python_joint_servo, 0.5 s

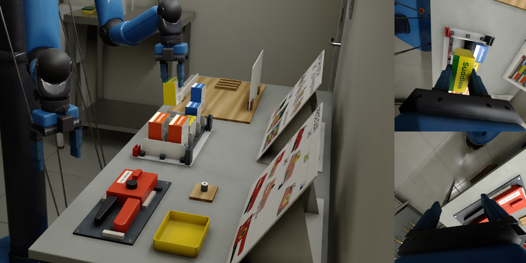R joints 59 8 104 0 -111 -31, 281 -558 125, 0 -1 -100, 48 88 0, 94. L joints -36 10 109 0 -112 -57, 427 -32 173, 11 -7 -99, 99 -3 11, 40. Torso joints 817. Base. Camera 805 -1631 683, -17 91 -38, 98 20 6
right.servo_j([1.038, 0.137, 1.809, -0.002, -1.940, -0.538])
right.gripper.move(0.094)
left.servo_j([-0.622, 0.183, 1.902, -0.006, -1.956, -0.987])
left.gripper.move(0.040)
torso.move(0.817)
base.move(0.000, 0.000, 0.000)

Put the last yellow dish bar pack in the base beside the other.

right.servo_j([1.038, 0.136, 1.811, -0.001, -1.941, -0.538])
left.servo_j([-0.711, 0.309, 1.592, 0.002, -1.893, -0.895])
left.gripper.move(0.037)
